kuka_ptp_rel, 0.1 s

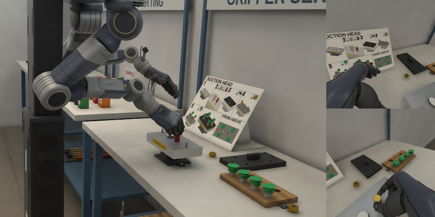R joints 22 -42 -43 116 -63 -46 107, 348 -91 124, 53 35 -77, 49 -87 -6, 6, tips 15 32 125, 16 61 125, 7 45 63, -10 43 56, -22 42 51. L joints 93 45 -99 114 68 -55 23, 419 163 215, -5 -60 -80, -100 9 0, 96, tips 15 12 123, 21 -106 124, 4 -106 125, -13 -107 122, -28 -104 102. Torso joints 730. Base. Camera -358 -1336 514, 45 87 -21, 89 -45 6

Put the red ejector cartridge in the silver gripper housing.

R: PTP_REL {A1 -0.02, A2 0.00, A3 0.13, A4 -0.15, A5 -0.04, A6 0.16, A7 0.14}
R: GRIP(0.0)
